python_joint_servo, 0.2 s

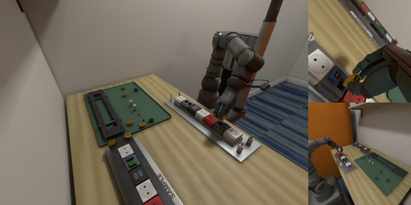R joints -31 -2 26 102 -33 61 66, 346 302 93, 0 0 -100, 100 4 0, 16, tips 13 26 104, 17 54 105, 3 54 105. Torso joints 356. Base. Camera 790 554 453, -40 -73 -55, -87 50 -3
arm.servo_j([-0.541, -0.039, 0.450, 1.774, -0.571, 1.070, 1.151])
arm.gripper.move(0.016)
arm.move_thumb(0.013, 0.026, 0.104)
arm.move_index(0.017, 0.054, 0.105)
arm.move_middle(0.003, 0.054, 0.105)
torso.move(0.356)
base.move(0.000, 0.000, 0.000)

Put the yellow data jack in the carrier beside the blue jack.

arm.servo_j([-0.529, -0.059, 0.431, 1.799, -0.515, 1.020, 1.100])
arm.gripper.move(0.001)
arm.move_thumb(0.014, 0.036, 0.101)
arm.move_index(0.017, 0.047, 0.103)
arm.move_middle(0.003, 0.050, 0.104)
